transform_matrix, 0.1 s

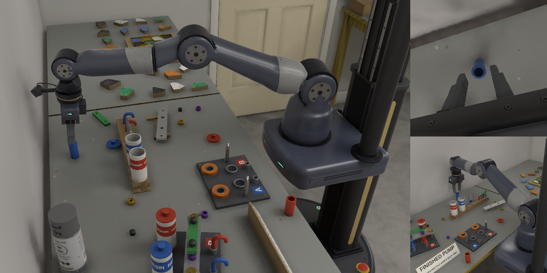R 752 -128 78, 10 0 -99, -1 -100 0, 39. Base. Camera 702 975 808, -25 -78 -57, -96 30 2
matrix: 0.995 -0.005 0.104 0.752 -0.005 -1.000 -0.005 -0.128 0.104 0.004 -0.995 0.078; gripper: 0.039
base: 0.000 0.000 0.000

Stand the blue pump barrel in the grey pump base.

matrix: 0.995 -0.005 0.102 0.752 -0.005 -1.000 -0.005 -0.128 0.102 0.004 -0.995 0.062
